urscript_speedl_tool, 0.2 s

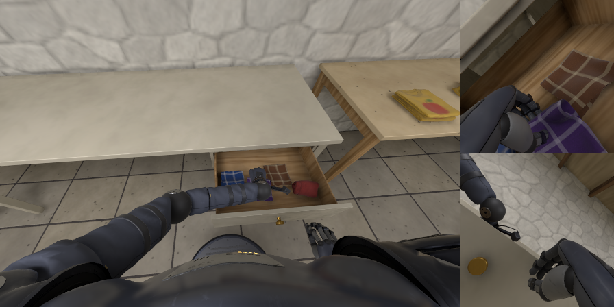R 299 638 101, -7 50 86, -5 -87 50, 3, tips 15 38 124, 21 56 125, 4 56 126, -12 57 122, -28 59 109. L 148 737 345, 1 99 13, -12 13 -99, 22, tips 15 -29 124, 21 -65 125, 4 -65 125, -13 -66 122, -27 -68 109. Base. Head -5 55. Camera 1355, 0 82 57, 100 0 0

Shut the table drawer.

speedl(in_tool([0.000, 0.000, 0.000, 0.00, 0.00, 0.00]), a=5) # right
rq_move(246) # right
set_thumb([0.000, 0.000, 0.000]) # right
set_index([0.000, 0.000, 0.000]) # right
set_middle([0.000, 0.000, 0.000]) # right
set_ring([0.000, 0.000, 0.000]) # right
set_little([0.000, 0.000, 0.000]) # right
speedl(in_tool([0.005, -0.013, -0.003, 0.04, 0.06, 0.15]), a=5) # left
rq_move(178) # left
set_thumb([0.000, 0.015, 0.000]) # left
set_index([0.000, -0.011, -0.001]) # left
set_middle([0.000, -0.010, -0.001]) # left
set_ring([0.000, -0.010, 0.000]) # left
set_little([0.000, -0.013, 0.000]) # left
set_base([0.000, 0.000, 0.00])
set_head([0.00, 0.00])
